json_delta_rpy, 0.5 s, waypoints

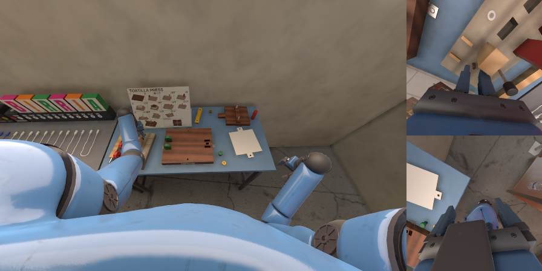R 381 -382 200, 21 -11 -97, -64 -77 -5, 94. L 528 517 78, 0 0 -100, -53 85 0, 22. Base. Camera 99 10 870, 53 8 -84, 16 -99 0

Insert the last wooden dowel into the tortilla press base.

{"right": {"position": {"x": 0.0, "y": 0.3, "z": 0.0}}, "left": {"position": {"x": 0.6, "y": -1.8, "z": -26.0}}, "base": {"forward": -0.2, "left": 0.0, "turn_left": 0.0}}
